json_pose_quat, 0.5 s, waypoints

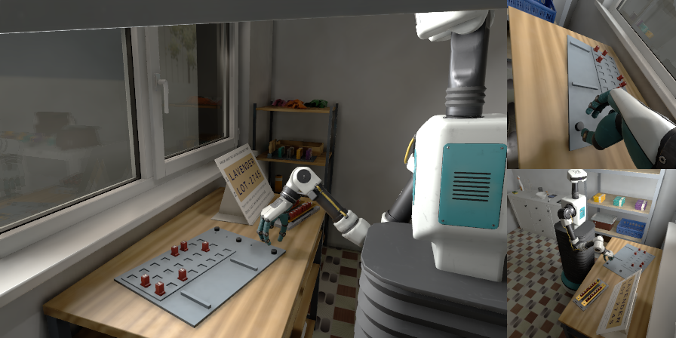R 465 -160 60, 0 0 -100, 67 75 0, 29, tips 15 25 124, 23 69 126, 6 69 125, -10 40 66, -21 39 59. Base. Camera 134 749 544, 40 -88 -25, -91 -41 2
{"arm": {"position": [0.465, -0.160, 0.060], "rotation": [0.001, -0.357, -0.934, 0.001], "gripper": 0.029, "thumb": [0.015, 0.025, 0.124], "index": [0.023, 0.069, 0.126], "middle": [0.006, 0.069, 0.125], "ring": [-0.010, 0.040, 0.066], "little": [-0.021, 0.039, 0.059]}, "base": [0.000, 0.000, 0.000]}

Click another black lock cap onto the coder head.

{"arm": {"position": [0.463, -0.161, 0.025], "rotation": [0.003, -0.354, -0.935, 0.001], "index": [0.023, 0.069, 0.125]}}
